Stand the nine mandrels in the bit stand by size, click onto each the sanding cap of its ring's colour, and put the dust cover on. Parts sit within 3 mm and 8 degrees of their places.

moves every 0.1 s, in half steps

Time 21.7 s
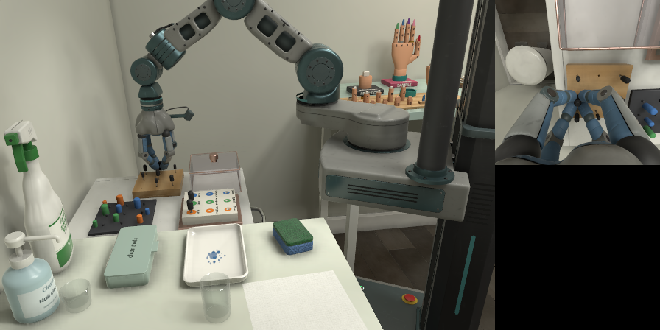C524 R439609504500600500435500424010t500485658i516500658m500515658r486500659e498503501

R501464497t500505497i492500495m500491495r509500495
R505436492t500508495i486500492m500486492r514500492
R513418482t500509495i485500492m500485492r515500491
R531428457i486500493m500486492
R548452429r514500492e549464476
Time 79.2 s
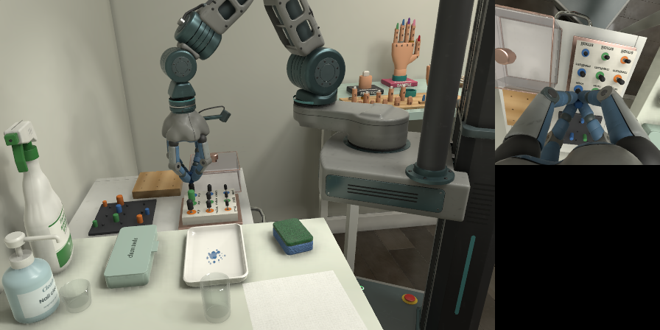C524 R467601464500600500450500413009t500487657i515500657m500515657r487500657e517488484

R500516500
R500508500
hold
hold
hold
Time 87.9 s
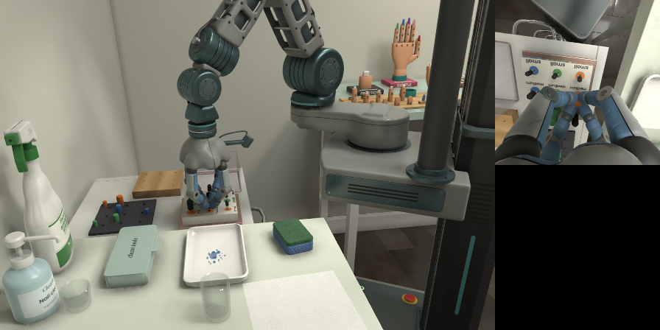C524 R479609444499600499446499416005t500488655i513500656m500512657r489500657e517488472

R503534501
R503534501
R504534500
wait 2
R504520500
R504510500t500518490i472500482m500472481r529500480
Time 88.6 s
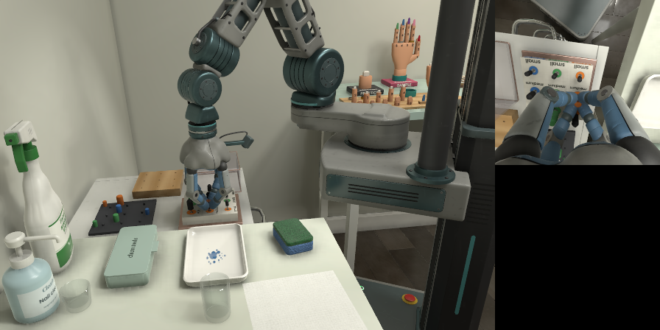C524 R479609444499600500446499416005t500488655i513500655m500512656r489500657e517489471

R503506501t500506497i490500495m500490495r511500495
R503502501t500499500i501500500m500501500r499500500
R502500499t500497500i503500500m500503500r497500500
R503496501t500497499i503500499m500503499r497500499
R501484502
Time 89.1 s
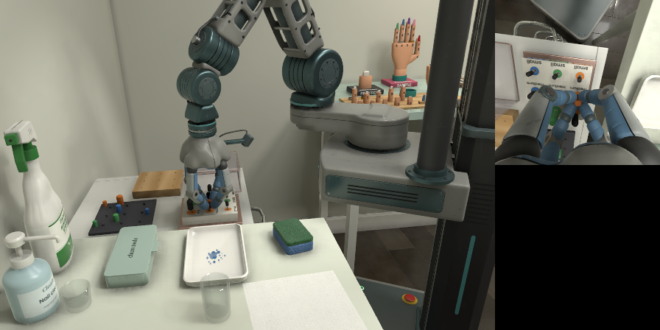C524 R480608444500600500446500416012t500485656i516500656m500516657r485500657e518488472

R494468502
R470458499t500498501i500500501m500502500r496500500
R439458497t500497502i502500502m500503501r495500501
R413474496500502500500t500497502
R401490496500506500500i502500501m500502501
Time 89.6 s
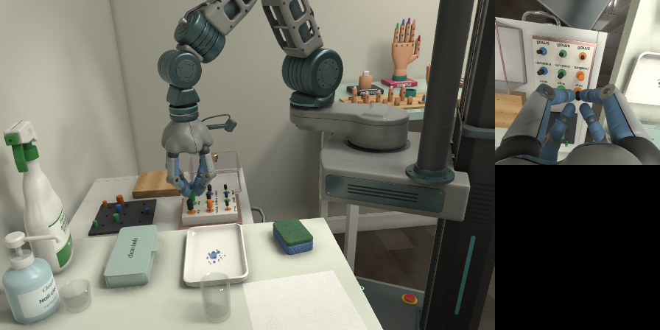C524 R468599443500600500446500416018t500482657i519500657m500519657r481500657e516488473

R394498497500508500500t500498501
R394500495500510500500
R394500497501512502500i501500500
R394502497501512502500m500501500
R394502497501510502500
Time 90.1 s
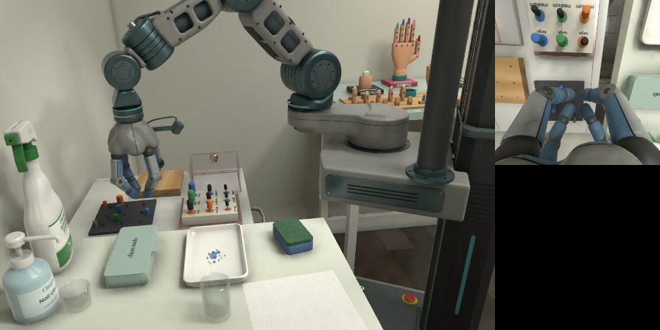C524 R440598442501600500438501421021t500480658i520500657m500520657r480500657e498500467

R394502495499510503500
R396508496499512503500
R405516497501512502500
R433526497501508502500
R464528496500506504500
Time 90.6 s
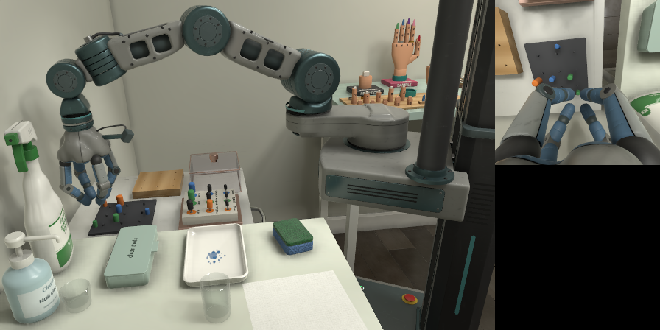C524 R415602441502600500431501428021t500480658i520500657m500520657r480500657e482519460

R487516499
hold
R499500498500500500500
hold
hold
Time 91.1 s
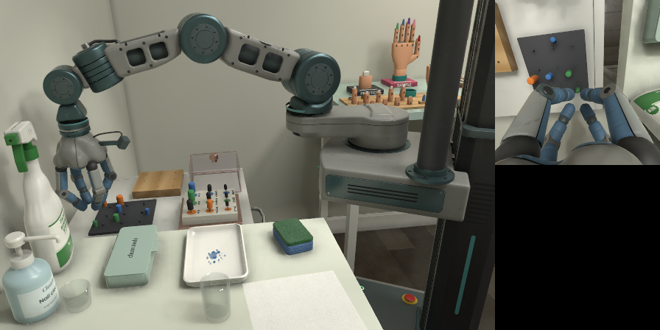C524 R414604441500600500430500429021t500480658i520500657m500520657r480500657e481521460

R500516500500492500500
R500532500500486500500
R498548501500486500500
R500552500501488502500t500505500i496500500m500496500r505500500
R500542500
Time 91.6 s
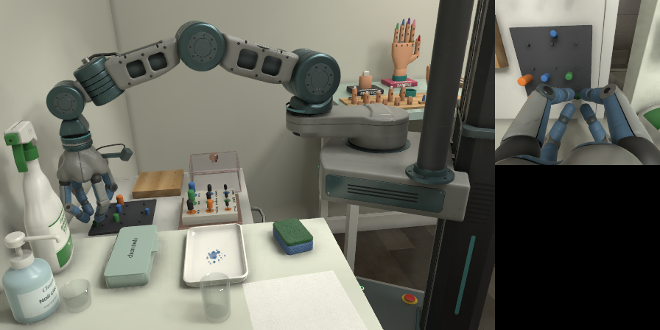C524 R413613441500600500437500422020t500481658i520500657m500520657r481500658e479525460

R500526500t500506500i496500500m500496500r505500500
Rt500506500i495500500m500496500r505500500
Rt500506500m500496500r505500500
R502500499t500506500i495500500m500496500r505500500
R500498500t500501499i495500500m500501500r501500499
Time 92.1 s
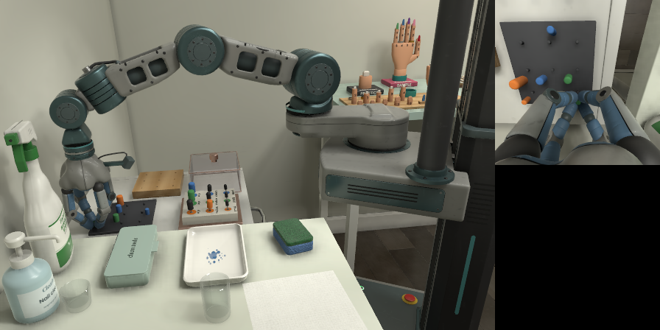C524 R413616441500600500438500422007t500489658i514500658m500515658r487500658e479527459

R500486500t500508495i490500494m500489494r511500494
R500468500t500514491i480500487m500478487r522500486
R502438499t500517490i476500484m500474484r526500484
R507416502t500512493i481500488m500478487r520500488
R532418505
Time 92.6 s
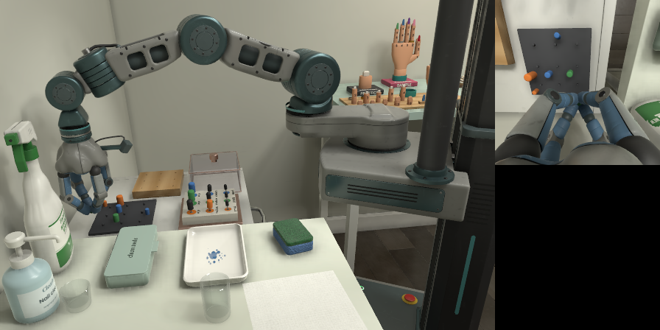C524 R414604441499600500438500422004t500492656i512500657m500515657r490500657e481520460

R560432512499500498500t500513492i478500486m500475484r522500486
R583456516t500514492i477501485m500474484r523501485
R596480518t500516491i474501483m500471481r525501483
R603496519t500516490i473501481m500470480r527501482e568438539
R603498519i473501481r526501482
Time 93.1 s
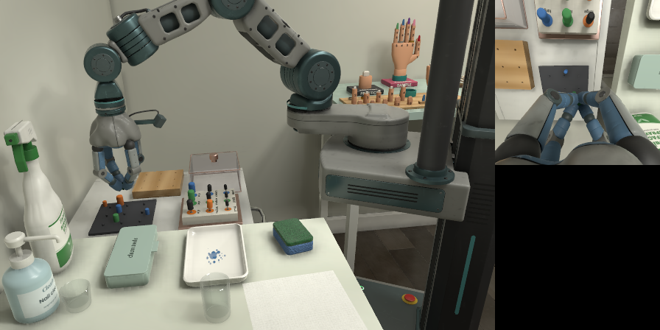C524 R435595445499600500438500422003t500492656i512500657m500514657r490500657e497500468

R602498522i473501481r526501482
R601500518
R602502517i473501481r526501482
R603500519i473501481r526501482
R603500519i473502481r526502482
